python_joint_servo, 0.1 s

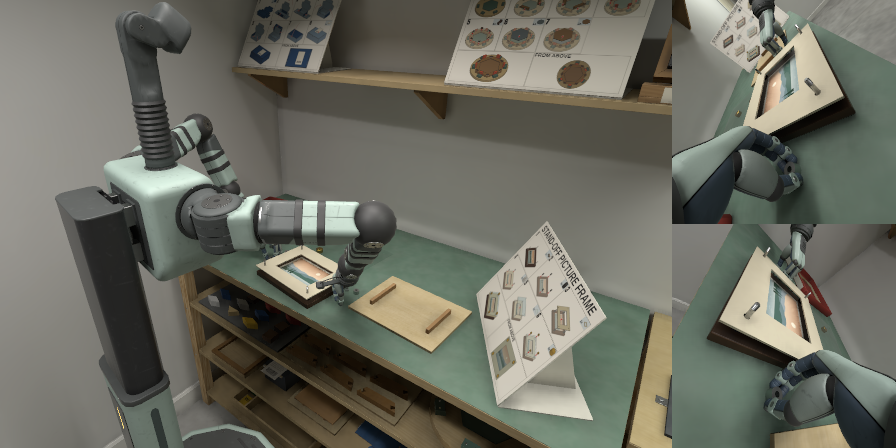R joints 97 49 40 110 8 6 -98, 437 -168 873, 1 0 -100, 54 84 0, 9, tips 12 25 105, 21 47 105, 5 47 105, -8 34 49. L joints 109 32 11 110 -16 6 -87, 433 175 872, 0 1 -100, -53 85 1, 9, tips 13 -27 104, 20 -49 105, 5 -49 105, -8 -34 50. Torso joints 829. Base. Camera -277 -909 1617, 62 65 -43, 72 -69 -1
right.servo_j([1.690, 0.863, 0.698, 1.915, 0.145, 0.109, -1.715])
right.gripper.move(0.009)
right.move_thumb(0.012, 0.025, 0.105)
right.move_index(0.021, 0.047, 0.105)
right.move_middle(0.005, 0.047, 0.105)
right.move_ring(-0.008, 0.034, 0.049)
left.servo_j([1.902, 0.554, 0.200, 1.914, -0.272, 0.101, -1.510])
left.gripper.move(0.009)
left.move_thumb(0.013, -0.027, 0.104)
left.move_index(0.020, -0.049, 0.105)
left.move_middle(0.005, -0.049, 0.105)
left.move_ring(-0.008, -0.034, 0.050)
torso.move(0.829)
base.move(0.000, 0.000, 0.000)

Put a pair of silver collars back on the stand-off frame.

right.servo_j([1.694, 0.867, 0.697, 1.919, 0.146, 0.108, -1.715])
right.gripper.move(0.000)
right.move_thumb(0.014, 0.041, 0.100)
right.move_index(0.018, 0.040, 0.103)
right.move_middle(0.005, 0.040, 0.101)
right.move_ring(-0.008, 0.035, 0.048)
left.servo_j([1.911, 0.556, 0.198, 1.921, -0.270, 0.101, -1.509])
left.gripper.move(0.000)
left.move_thumb(0.014, -0.040, 0.100)
left.move_index(0.018, -0.042, 0.103)
left.move_middle(0.005, -0.043, 0.101)
left.move_ring(-0.008, -0.034, 0.049)
